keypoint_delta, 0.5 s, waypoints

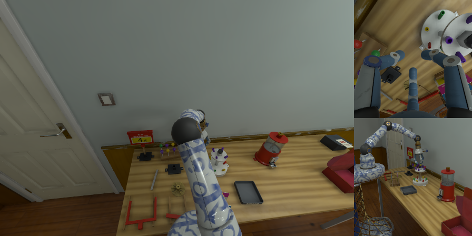R 164 663 587, 17 99 3, 37 -3 -93, 37, tips 0 -27 147, 23 13 146, -23 14 146. Base. Camera 845, 0 59 80, 100 0 0

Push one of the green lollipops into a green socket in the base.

R377564541512498500550484541t500501499i500500500m499500500 B500500500
